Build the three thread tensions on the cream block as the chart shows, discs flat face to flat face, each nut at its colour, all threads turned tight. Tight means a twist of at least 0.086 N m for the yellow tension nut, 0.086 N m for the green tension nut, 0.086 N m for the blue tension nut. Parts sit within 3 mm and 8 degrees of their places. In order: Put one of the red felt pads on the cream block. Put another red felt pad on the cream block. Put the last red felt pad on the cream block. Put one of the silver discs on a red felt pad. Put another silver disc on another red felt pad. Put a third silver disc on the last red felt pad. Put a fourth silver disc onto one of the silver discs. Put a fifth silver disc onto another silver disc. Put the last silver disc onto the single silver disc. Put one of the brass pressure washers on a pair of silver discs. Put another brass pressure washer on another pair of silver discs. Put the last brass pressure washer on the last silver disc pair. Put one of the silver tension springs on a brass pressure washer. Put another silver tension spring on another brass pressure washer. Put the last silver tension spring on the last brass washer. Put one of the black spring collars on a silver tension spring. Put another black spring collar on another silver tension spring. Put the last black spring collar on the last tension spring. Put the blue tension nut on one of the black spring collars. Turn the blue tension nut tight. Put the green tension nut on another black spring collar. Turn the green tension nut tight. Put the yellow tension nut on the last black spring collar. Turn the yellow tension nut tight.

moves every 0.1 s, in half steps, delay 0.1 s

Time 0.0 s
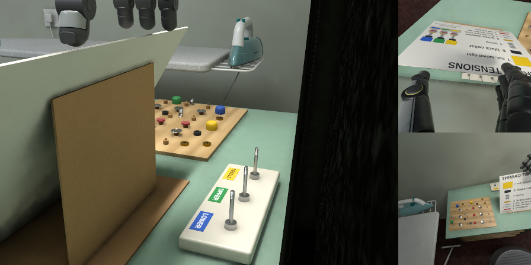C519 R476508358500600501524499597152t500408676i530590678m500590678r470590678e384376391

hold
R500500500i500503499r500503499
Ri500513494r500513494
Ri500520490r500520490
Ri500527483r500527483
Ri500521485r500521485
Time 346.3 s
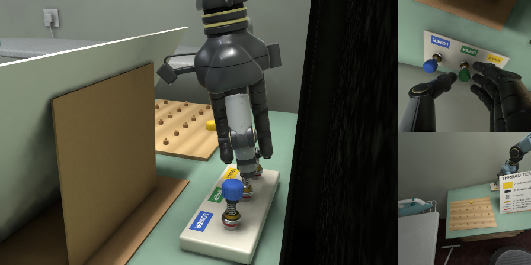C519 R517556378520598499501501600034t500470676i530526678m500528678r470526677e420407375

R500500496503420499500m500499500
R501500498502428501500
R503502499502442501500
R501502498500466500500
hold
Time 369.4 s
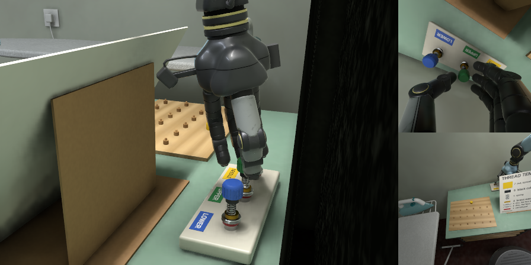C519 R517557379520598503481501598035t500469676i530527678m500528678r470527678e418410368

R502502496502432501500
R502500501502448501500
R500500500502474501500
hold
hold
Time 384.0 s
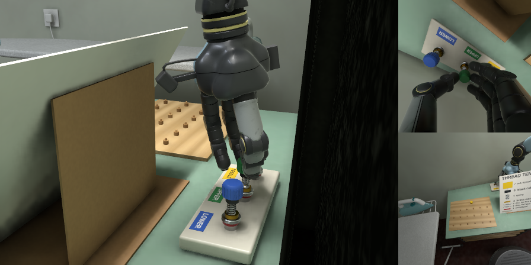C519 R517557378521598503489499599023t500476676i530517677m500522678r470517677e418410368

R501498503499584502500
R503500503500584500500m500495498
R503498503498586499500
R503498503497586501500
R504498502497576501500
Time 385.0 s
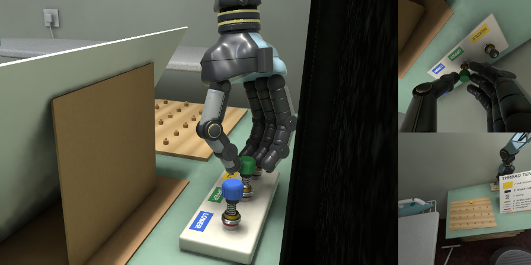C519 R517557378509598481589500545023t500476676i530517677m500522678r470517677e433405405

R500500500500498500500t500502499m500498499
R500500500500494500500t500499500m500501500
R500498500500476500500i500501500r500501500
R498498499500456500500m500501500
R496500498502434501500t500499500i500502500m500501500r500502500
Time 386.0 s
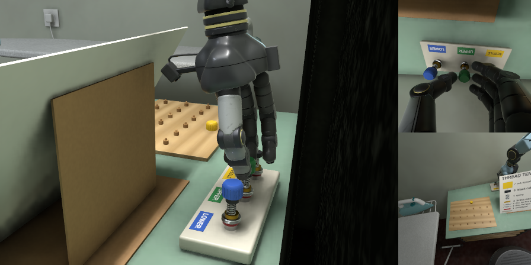C519 R517557379520598494524501597034t500471676i530524678m500528678r470524678e424405385

R498500495503418499500
R499500497502418501500
R502502496502420501500i500501500r500501500
R502502496502428501500
R501500498502442501500
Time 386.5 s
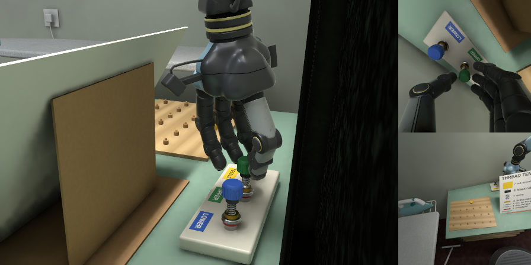C519 R517557378518598509452500588034t500470676i530527678m500528678r470527678e415416359

R500500500502466501500
hold
hold
hold
Rt500503500i500498500m500498500r500498500
R499500502501502498500t500506500i500495500m500495500r500495500
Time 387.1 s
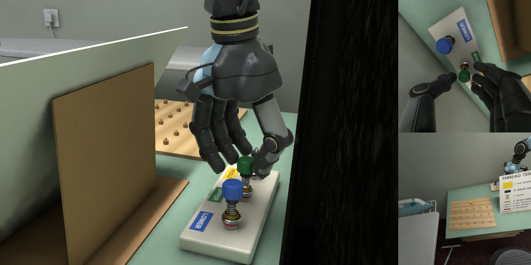C519 R517557378515598514434500576034t500470676i530527678m500528678r470527678e413423351

R499500502500504500500i500495500m500495500r500495500
R500498500500504500500t500506500i500495500m500495500r500495500
R502498501500504500500t500500499i500495500m500495500r500495500
R500500500500508500500t500503499i500499500m500499500r500499500
R499500502500522500500t500506498i500499499m500498499r500499499
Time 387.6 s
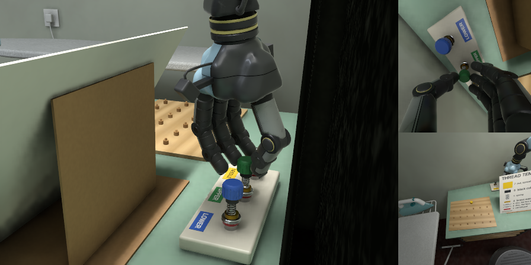C519 R517557378516598513437500577024t500475676i530521678m500522678r470521678e413422352

R499500502500542500500t500507498
R498498504500562500500t500507498i500498499m500496499r500498499
R498498504498574499500
R498498504498580499500
R500498504498580499500
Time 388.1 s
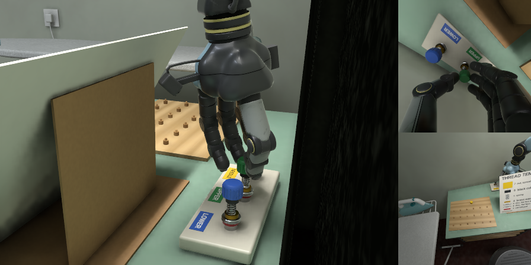C519 R517557378520598506474499597023t500476676i530519677m500523678r470519677e416413363

R500498504500582500500
R500498504500584500500
R500498504497586501500
R502498505497586501500m500495498
R503498503497586501500
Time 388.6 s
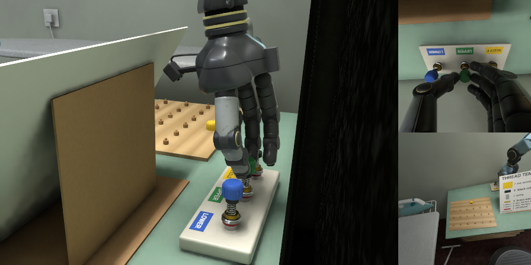C519 R517557378518598491548499588023t500477676i530519677m500523678r470519677e425404388

R503498503498576499500
R503498503498560499500
R501500503499534502500
R502500501499512502500
hold
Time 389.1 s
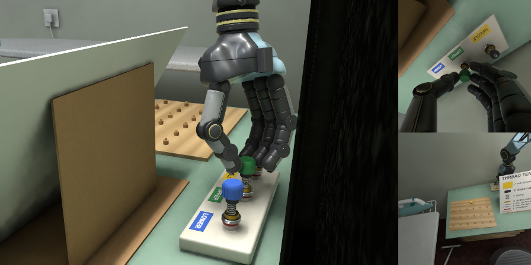C519 R517557378510598482589500546022t500477676i530519677m500523678r470519677e432405403

hold
Rt500504499m500497499
R499498502500494500500t500501500m500499500
R499498502500476500500t500499500i500501500m500501500
R500500500500456500500r500501500
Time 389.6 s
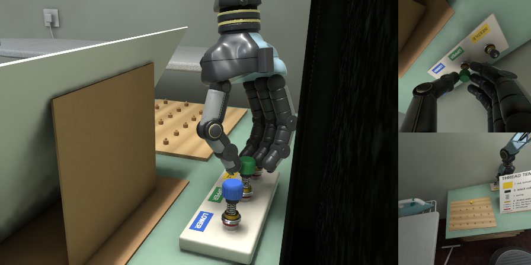C519 R517557378509598482588500547023t500476676i530519677m500523678r470519677e432405404

R499500497500436500500i500502500m500501500r500502500
R498500499500420500500t500499500i500502500m500502500
R497500497502414501500t500497499i500504500m500504500r500504500
R497500497503414499500t500496499i500504500m500504500r500505500
R497502497503416499500t500496499m500502500
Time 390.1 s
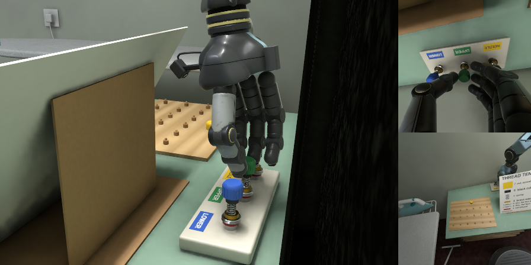C519 R517557378518598490546501589029t500473676i530521677m500525678r470521677e426404389

R499500497502416501500t500498500i500503501r500504501
R500500496502418501500i500503501e462544393
R500502496502418501500r500502501
R500500496503420499500i500502500
R501500498503428499500r500501500
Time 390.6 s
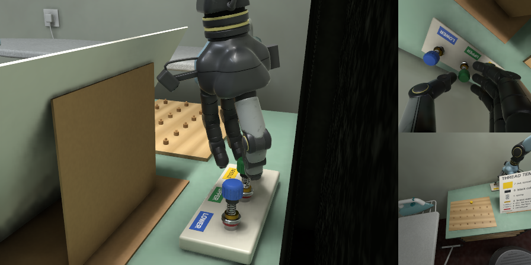C519 R517557378519598505471500596034t500470676i530526678m500527678r470526678e417413363

R501500498502442501500
R500502500500466500500
hold
hold
hold
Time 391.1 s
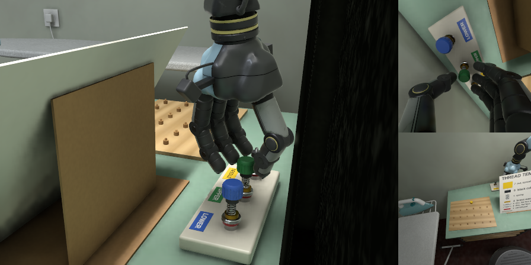C519 R517557378516598513434500575034t500470676i530527678m500527678r470527678e413422351

R501500498502502501500t500502500i500498500m500498500r500498500
R501500498500504500500t500504500i500496500m500495500r500495500
R499500497500504500500t500504500i500496500m500495500
R499500502500504500500t500504500i500496500m500495500r500495500
Rt500504500i500496500m500495500r500495500
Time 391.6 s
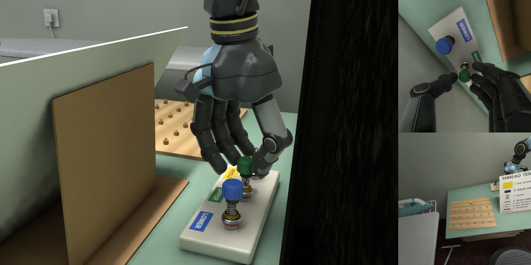C519 R517557378516598513436500577027t500473676i530524678m500524678r470523678e413422352

R500500500500506500500t500501500i500496500m500499500
R500500500500522500500t500502500i500501500m500499500r500500499
R499500502500542500500t500504498i500500499m500497498r500500499
R498498504500562500500t500505498m500496498
R498498504498574499500t500505499i500498500m500495499r500498500
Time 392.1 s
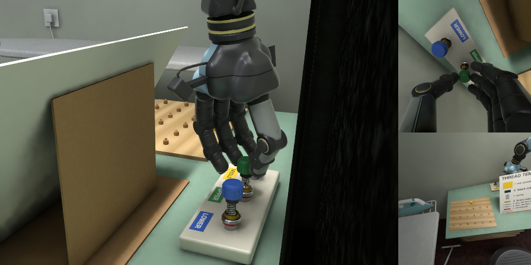C519 R517558378518598511450499586024t500475676i530521678m500522678r470520677e414418356

R499498502498580499500t500505499
R500498504500582500500m500495499
R501498503500582500500i500499500
R501500503497582501500m500494499r500499500
R501498503497584501500
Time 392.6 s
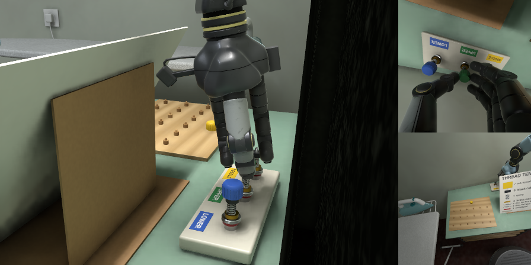C519 R517557378520598497519499598023t500476675i530519677m500522678r470518677e422407378

R501500503497586501500i500499500m500494498
R501500503500586500500
R501500503500576500500
R502500501497560501500
R501500503497534501500
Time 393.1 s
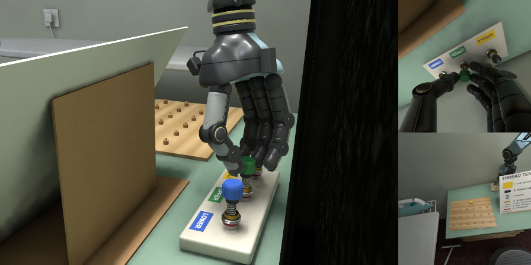C519 R517557378513598484581499558022t500476676i530518677m500522678r470517677e430404400

hold
hold
hold
Rt500504499m500496499
R498500499500494500500t500501500m500499500
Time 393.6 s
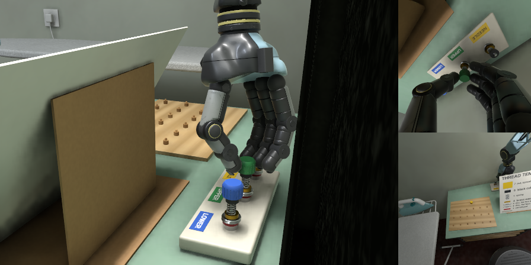C519 R517557378510598482589500545022t500476676i530518677m500522678r470517677e433405404

R497500501500476500500t500499500m500501500
R497500501500456500500i500501500r500501500
R498500499502434501500t500499500i500502500m500501500r500502500e474498436
R499500497502420501500t500499500m500501500
R498500495500414500500t500497500i500504500m500504500r500504500
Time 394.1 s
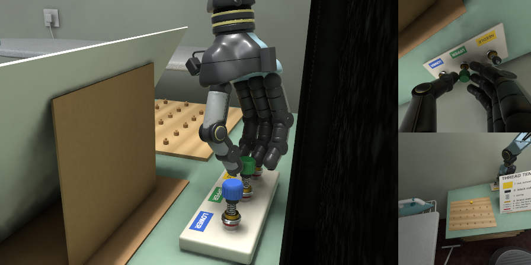C519 R517557378514598485571500570026t500474676i530519677m500523678r470518677e429404397

R499500497500414500500t500495500i500507501m500504500r500508501
R499500497502416501500t500496500
R498500495502418501500t500498500r500505501e457536391
R500500496503418499500i500502500r500503500
R502500496503418499500
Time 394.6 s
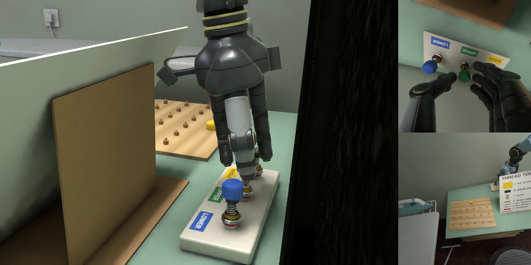C519 R517557378520598499502501600034t500470676i530526678m500528679r470526678e420408373

R502500496502420501500
R499502497502428501500
R501500498503442499500
R500500500503466499500
hold
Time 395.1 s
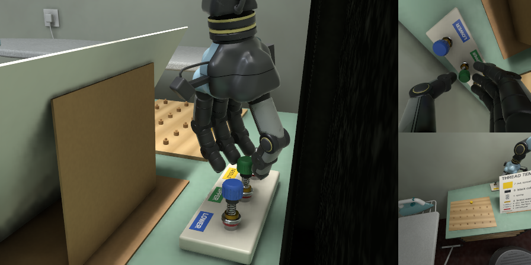C519 R517557378516598513439500579034t500470676i530527678m500528679r470527678e413422352

hold
hold
R500502500500502500500t500503500i500498500m500497500r500498500
Rt500506500i500495500m500494500r500495500
R499500502500504500500i500495500m500494500
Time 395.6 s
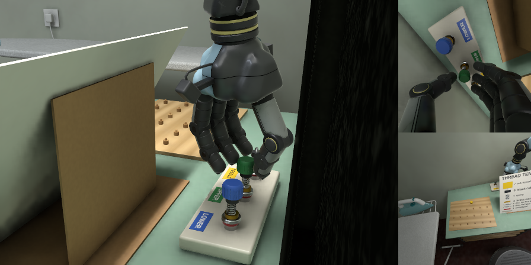C519 R517557378516598514435500576033t500471676i530527678m500527679r470527678e413423351

Rt500505500i500495500m500494500r500495500
R500498500500504500500t500501500i500495500r500495500
R500500500500508500500t500503499i500499500m500498499r500500499
R500500500500522500500t500506498i500499499m500497498r500500499
R499500502500542500500t500507497m500496498
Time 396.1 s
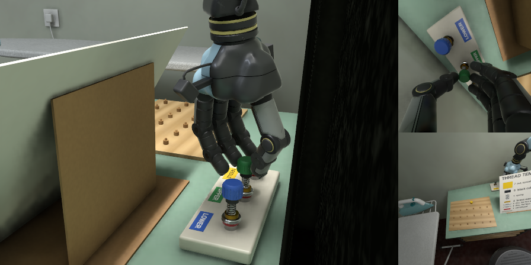C519 R517557378516598513438499578024t500475676i530520678m500522679r470520678e413422351

R498498504498560499500t500507498i500499499m500495498r500499500
R498498504498574499500
R498498504500580500500i500499500
R498498504499580502500r500499500
R498498504499580502500m500495499
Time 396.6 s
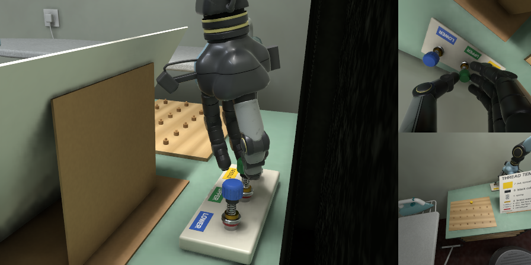C519 R517558378521598503489499599022t500476676i530519677m500522678r470520677e418411367

R500498504498582499500t500505498
R501498503498586499500m500494499
R501500503497590501500
R503500503497588501500
R503498503497576501500
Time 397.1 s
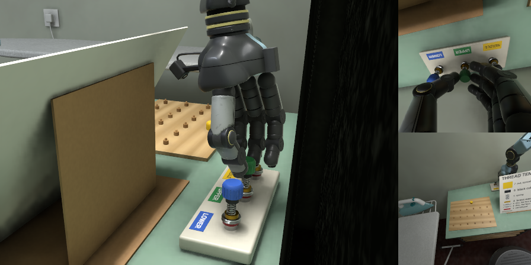C519 R517558378517598488561499579022t500477675i530518677m500523679r470520677e427404392

R501498503499558502500
R499500502499532502500
hold
hold
R500500500500498500500
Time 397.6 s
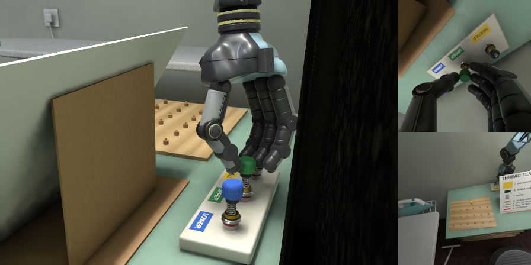C519 R517557378509598482588500547023t500477675i530518677m500523679r470520677e432405403

R499500502500494500500t500502499m500497499
R499500502500478500500t500499500m500501500
R500500500500458500500i500501500r500501500
R498500499500434500500m500501500
R497500497500420500500t500499500i500502500m500501500r500502500
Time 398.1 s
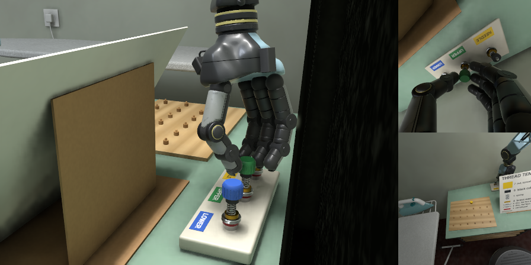C519 R517557378512598484580501561025t500475676i530519677m500524679r470520677e431404400

R497500497500414500500t500498500i500503500m500502500r500503500
R499500497503414499500t500495500i500505500m500505500r500505500
R499502497503416499500t500496500m500504500
R500500496502418501500t500498500e460534392
R499500497502420501500i500503501r500502501
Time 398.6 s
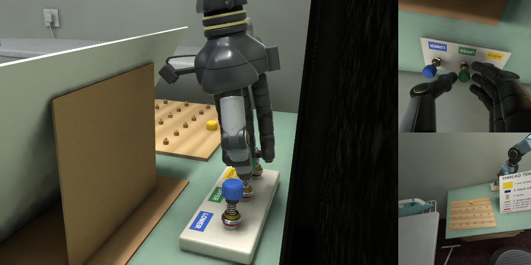C519 R517557378520598496515501599033t500471676i530523677m500528679r470524677e422407378

R500500496503420499500i500503501m500500499
R502500496503422499500
R501500498502428501500m500499499r500501500
R501502498502442501500i500501500
R500502500500466500500
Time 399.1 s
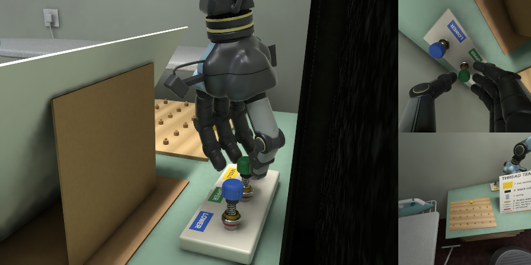C519 R517557378517598511447500584034t500471676i530526678m500528678r470527678e414419355

hold
hold
R500500500
hold
Ri500499500
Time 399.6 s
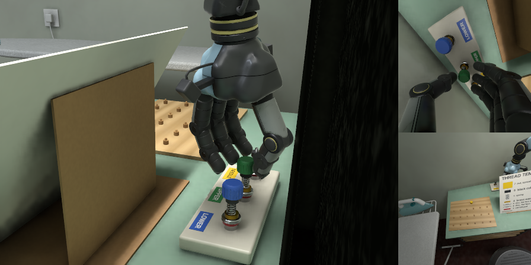C519 R517557378515598513434500576033t500471676i530527678m500528678r470527678e413422351

Rt500504500i500496500m500497500r500496500
R501500498500502500500t500507500i500493500m500493500r500493500
R501500498500504500500t500510500i500490500m500490500r500490500
Rt500510500i500495500m500489500r500490500
R500500500500504500500t500499500i500495500m500501500r500495500
Rt500502499i500499500m500497499r500500499
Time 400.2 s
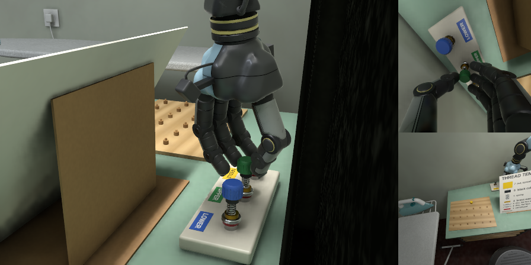C519 R517557378516598513436500577022t500477677i530518678m500523679r470518678e413422351

R500502500500504500500t500511495i500495498m500492497r500498498
R501500498t500519492i500492496m500488496r500493497
R500500500500510500500t500524490i500490496m500485495r500491497
R500500500500520500500t500522491m500484495
R499498502500530500500t500520492
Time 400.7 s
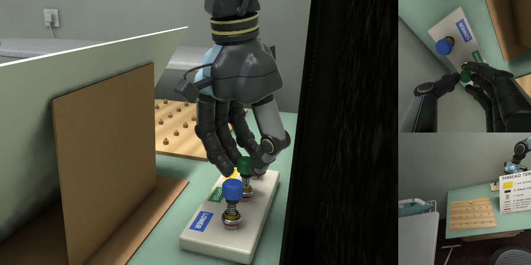C519 R517558377516598512440500580021t500480675i530510675m500524679r470511675e414421352

R497498503501536498500t500518492m500482494
R497498503501540498500m500481494
R497498503500540500500
R498498504499540502500
R498498505498542499500
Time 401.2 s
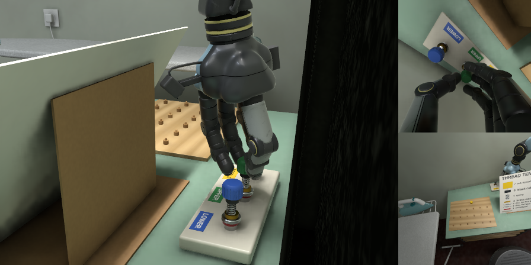C519 R517558377519598508468499595020t500481675i530507674m500525679r470507674e415415360

R498498505498542499500
R498498505498540499500
R498498504500540500500
R498496504500542500500
R500498504500534500500
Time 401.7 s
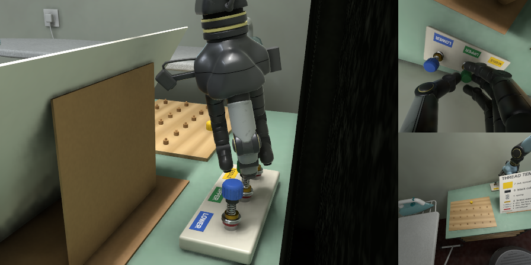C519 R517558377521598500504499600021t500481675i530507674m500525679r470507674e420409372

R499496506498524499500t500518492i500499500m500480493r500499500
R498496505498516499500
R500500500500496500500
hold
hold
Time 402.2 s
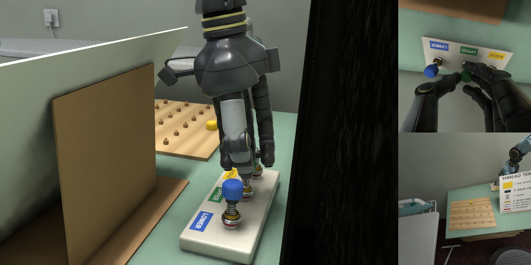C519 R517558377521598496520500598020t500481675i530506674m500525679r470507674e422407378

Rt500517493m500478493
hold
Rt500512496m500484496
R501498503t500503499m500495499
R501496503t500499500m500501500
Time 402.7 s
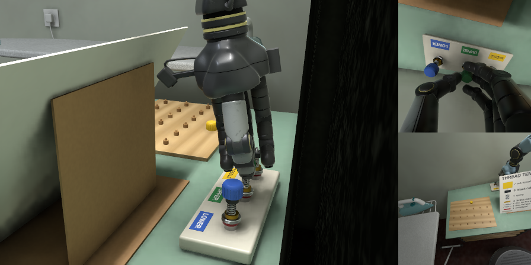C519 R517558377521598497518499598020t500482675i530506674m500526679r470506674e421407377

Ri500501500r500501500
R499494502499500502500t500500499i500502500r500502500
R499480502499494502500t500500499m500501499
R501466503501486503500t500498499i500504500m500503499r500504500
R505462513502472505500t500493500i500512502m500506500r500512502
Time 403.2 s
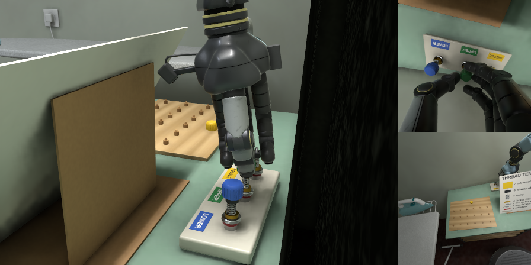C519 R517556377520598497516500599025t500479675i530507674m500527679r470508674e421406377

R511466525500462509500t500489501i500519503m500508500r500518503
R516476538500456511500t500487501i500520503m500509499r500520503
R517484545500456511500i500515502m500506499r500515502
R519492550500464509500i500509501m500502499r500509501
R524496559499474506500t500497500i500505501m500499500
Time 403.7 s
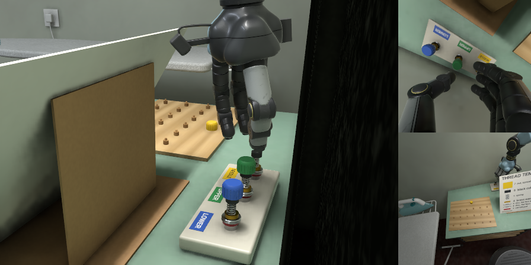C519 R519548385513599502483500599047t500467676i530529677m500537678r470529677e419408372

R529500581m500498500
R535502599500496500500m500497500r500501500
R533504613
R526506617500502500500
R514508620499510502500
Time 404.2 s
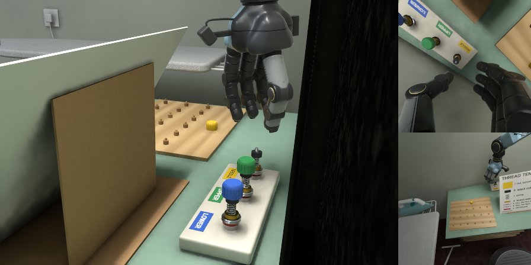C519 R527548407510599504471499596048t500464676i530534678m500535678r470533678e429412381

R498512622498518504500e535500573
R482516623499522506500e530498575
R468522621499526508500e526496579
R453526619499526508500e520492581
R444528615499526508500
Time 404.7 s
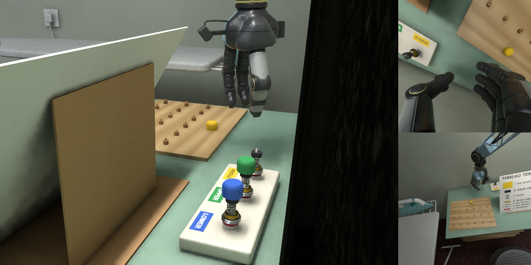C519 R525552439505600501487500599047t500464676i530534678m500535678r470533678e438412401

R445528603501522507500
R451530590502516505500
R462534571501508503500
R470536552
R482532529
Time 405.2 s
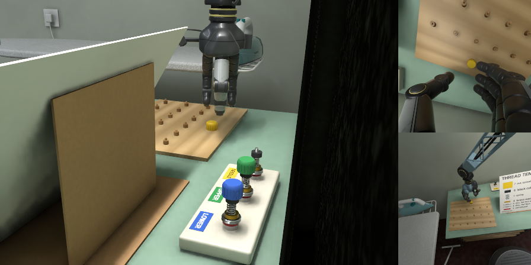C519 R511560465500600500504500600047t500464676i530534678m500535678r470533678e441411419

R491526511
R497514503
hold
R500500500
hold
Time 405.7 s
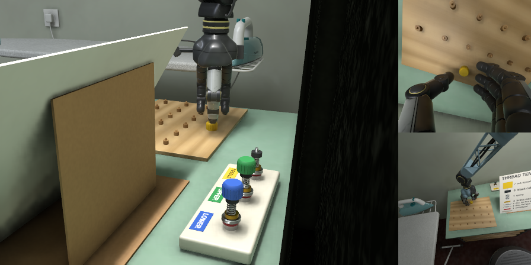C519 R509566469500600500504500600047t500464676i530534678m500535678r470533678e443413422

R500500500
Ri500499500
R500506500t500504500i500496500m500496500r500497500
R499518497t500507500i500493500m500493500r500493500
R499526497t500510500i500490500m500490500r500490500
R498526499t500511500i500489500m500489500r500489500
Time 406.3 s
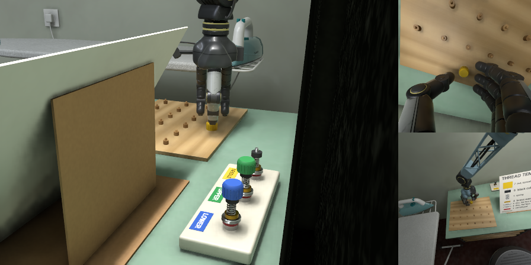C519 R509567469500600500504500600043t500466676i530531678m500533678r470532678e444414422

R498522499t500506500i500495500m500490500r500496500
R500514500t500505500i500495500m500495500r500496500
R500506500t500501500i500499500m500500499r500500501
Rt500504499i500498499m500499499r500499500
Rm500498499
